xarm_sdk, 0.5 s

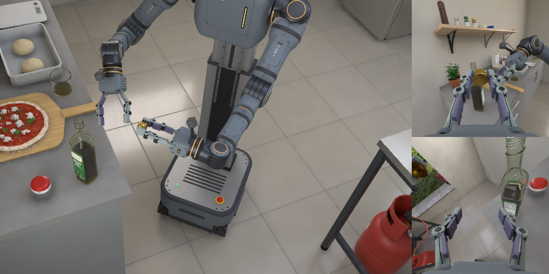R 577 -220 216, 74 38 -55, 18 -91 -37, 79. L 633 -84 303, 3 -99 10, -99 -4 -9, 31. Camera 1473 291 1337, -64 -15 -75, -33 94 10
right.set_servo_cartesian([577.3, -220.3, 215.9, -146.0, -48.2, -15.2])
right.set_gripper_position(631)
left.set_servo_cartesian([632.6, -84.1, 302.7, -42.6, -82.1, 134.5])
left.set_gripper_position(248)

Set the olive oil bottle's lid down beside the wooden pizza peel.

right.set_servo_cartesian([542.4, -192.5, 287.9, -135.0, -30.5, -5.7])
right.set_gripper_position(478)
left.set_servo_cartesian([574.9, -102.4, 283.4, -37.8, -58.1, 122.0])
left.set_gripper_position(0)
